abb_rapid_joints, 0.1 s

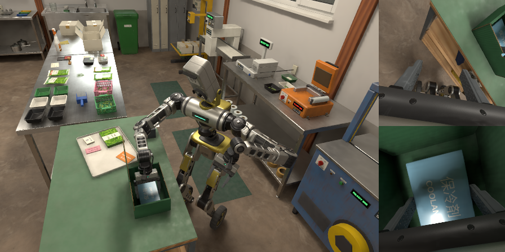R joints 72 11 -67 69 -113 80 -3, 566 9 879, 20 28 -94, 82 -58 0, 100. L joints 62 80 -39 128 -87 87 53, 384 288 1018, 37 -20 -91, 8 -97 24, 72. Torso joints 362. Base. Camera 1107 605 1880, -67 -46 -58, -59 80 5
T_ROB_R: MoveAbsJ [71.7,11.2,-66.9,68.6,-112.9,80.3,-3.1], vmax, fine, tool0;
T_ROB_R: g_MoveTo 99.7;
T_ROB_L: MoveAbsJ [62.4,80.4,-39.4,128.0,-86.9,87.4,53.4], vmax, fine, tool0;
T_ROB_L: g_MoveTo 72.0;
Set_torso [362.2];
Set_base [0.0,0.0,0.0];

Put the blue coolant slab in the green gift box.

T_ROB_R: MoveAbsJ [70.9,11.3,-67.4,68.5,-113.4,79.4,-3.3], vmax, fine, tool0;
T_ROB_R: g_MoveTo 96.0;
T_ROB_L: MoveAbsJ [62.3,80.5,-39.4,128.1,-86.9,87.3,53.4], vmax, fine, tool0;
